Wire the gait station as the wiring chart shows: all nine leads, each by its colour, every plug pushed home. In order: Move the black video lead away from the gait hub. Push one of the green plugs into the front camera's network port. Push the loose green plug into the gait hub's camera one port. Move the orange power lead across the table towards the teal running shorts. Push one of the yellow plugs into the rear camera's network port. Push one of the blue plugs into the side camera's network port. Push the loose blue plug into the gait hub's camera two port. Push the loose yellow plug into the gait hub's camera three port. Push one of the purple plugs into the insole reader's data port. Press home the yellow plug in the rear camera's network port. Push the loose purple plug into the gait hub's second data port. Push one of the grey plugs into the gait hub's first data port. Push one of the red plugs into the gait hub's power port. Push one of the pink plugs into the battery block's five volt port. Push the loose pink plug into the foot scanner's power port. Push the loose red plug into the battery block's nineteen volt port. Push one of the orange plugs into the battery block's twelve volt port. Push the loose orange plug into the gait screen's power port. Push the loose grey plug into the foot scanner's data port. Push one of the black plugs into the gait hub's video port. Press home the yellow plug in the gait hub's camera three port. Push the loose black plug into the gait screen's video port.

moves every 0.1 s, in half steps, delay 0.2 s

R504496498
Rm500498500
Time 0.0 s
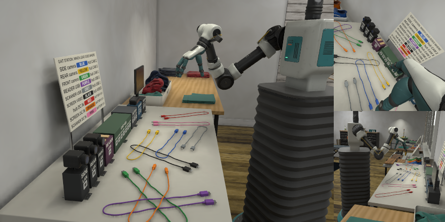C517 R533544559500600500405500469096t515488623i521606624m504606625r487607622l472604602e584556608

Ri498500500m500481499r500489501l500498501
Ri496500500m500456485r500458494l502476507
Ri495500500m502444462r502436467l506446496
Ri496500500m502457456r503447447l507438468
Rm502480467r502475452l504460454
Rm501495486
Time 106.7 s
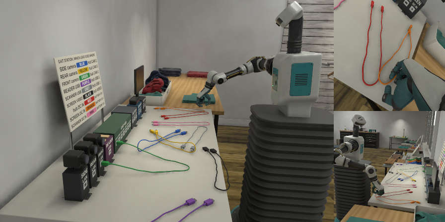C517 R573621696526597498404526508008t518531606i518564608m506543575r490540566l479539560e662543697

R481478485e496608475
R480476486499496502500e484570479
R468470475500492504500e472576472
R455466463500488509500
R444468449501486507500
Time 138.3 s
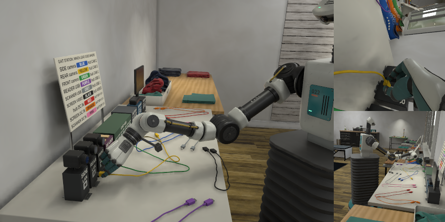C517 R450617454434575506490498401003t515535624i516559625m506545562r490543556l478542551e560585488

hold
hold
hold
R501496498
R498496499
R493496501
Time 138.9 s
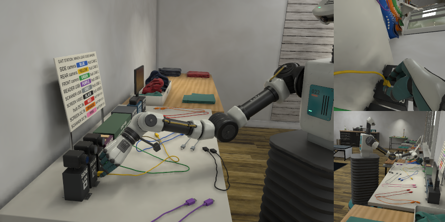C517 R450617454434575506490498401003t515535624i516559625m506545562r490543556l478542551e560584488

R491496504
Rt501517494i503485495
R494496503t500521492i503483494
Rt500524490i503480492
Rt500526489i503477490
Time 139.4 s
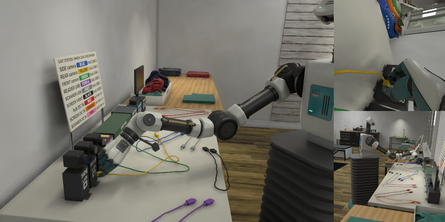C517 R449617454435576505490498401003t517534624i516558625m506545562r490543556l478542551e559582488

R496494502t501530486i505473487
R504494500
R514496499i504473487
R515498497
Rt504521492i503478491
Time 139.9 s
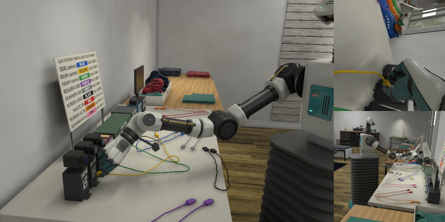C517 R449617454435575505490498401002t516535624i517559625m506545562r490543556l478542551e559582488

Rt504513496i502486495l500500499
Rt504512496i502487495
hold
hold
hold
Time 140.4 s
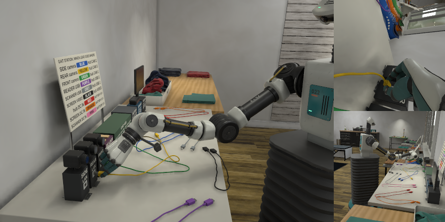C517 R450617454434575506490498401002t514535624i516560625m506545562r490543555l478542550e560585488

R504496500
hold
hold
hold
R501494498499504497500
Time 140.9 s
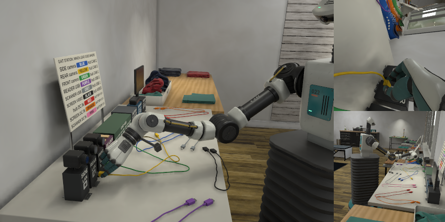C517 R451617454434575506490498401002t515535624i516560625m506545562r490543555l478542550e561585489

R499494497496508495500
R498494496498506496500
R496496500
hold
hold
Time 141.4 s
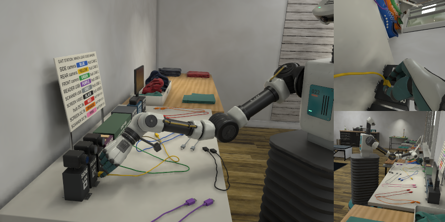C517 R450617454437577507486497401002t515535624i516560625m506545562r490543555l478542550e560584488

hold
hold
R501496498
R498498499
R493496501
R492496502
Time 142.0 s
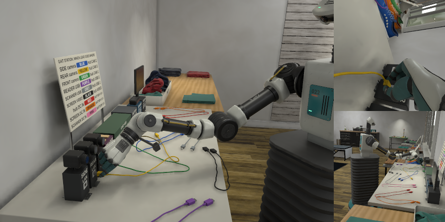C517 R449617454437577507486497401002t515535624i516560625m506545562r490543555l478542550e559583488

R495494501
Rt501516494i503484494l501500501
Rt501519493i503481493
Rt501522491i504479491
Rt502528487i505472487
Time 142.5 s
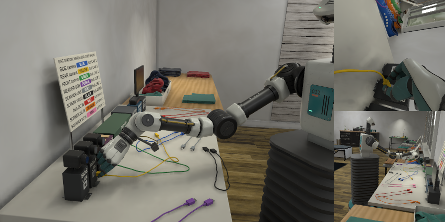C517 R448617454437577507486497401002t516535624i516559625m506545562r490543556l478542551e558580487

R499494506499498502500t503535482i507466481
R500494509500496500500i505465480
Ri506465480
Rt504534482
R493494505499498502500
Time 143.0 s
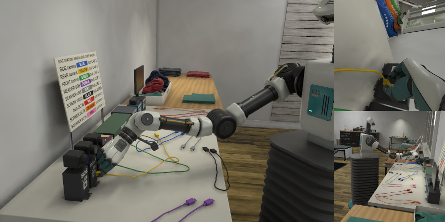C517 R448617455437577505488497401001t516536623i517559625m506545562r490543556l478542551e557580488

R486494508499496502500
R484494507502496501500
R482494508502496501500
R479494509
R478496510501498503500
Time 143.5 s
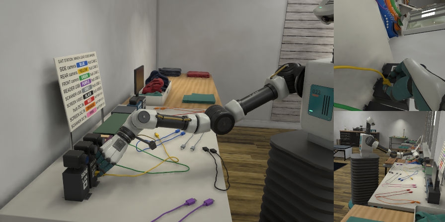C517 R446617455437578503492497400001t518537623i516560625m506545562r490543556l478542551e554574488

R481496512501494503500
R483496513501492503500
R483496513
hold
hold
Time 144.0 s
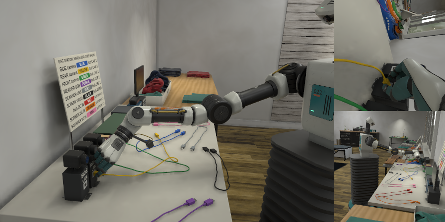C517 R445617455437577499498498400000t519537623i516560625m506545562r490543556l479542551e551566488

R494494510
R507494508
R517494507
R519492506
R518492505
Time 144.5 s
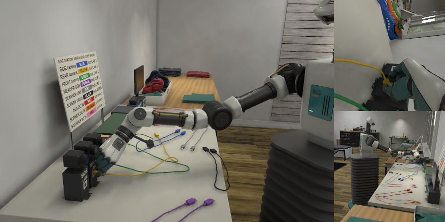C517 R446617456436577500497498400000t517537623i516560625m506545562r490543556l478542551e554575490

hold
Rt507533483
hold
Rt504520492i504478491
R512494500t500502499i500498499
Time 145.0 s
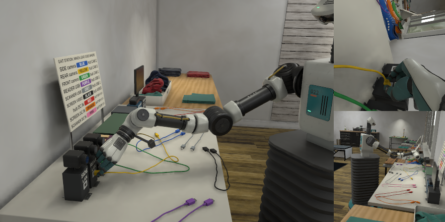C517 R447616456436577500497497400001t514537623i516560625m506545562r490543556l478542551e555578490

R510492499t500498500i499502500
Rt500496500i499504500
R508492498t500489500i499508499m500500502r500499502l500499501
R505492499t501482501i500516499m500499505r500498504l500498504
R513484498501502498500t500485501i499513500m500498508r500499503l501497504
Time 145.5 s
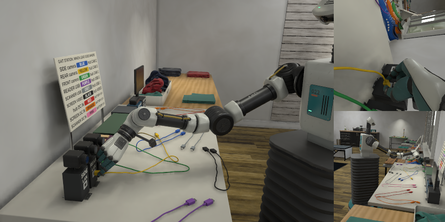C517 R448616456436577500497497400006t514534623i516565626m506545562r490543556l478542551e556578490

R527466497501506498500i500506500m500498508r500499506l501499505
R546452508501514494500m500500506
R561448535503522486500m500500504l500500503
R564460566506532481500r500500502
R554478595506538481500m500500501r500500502l500500502
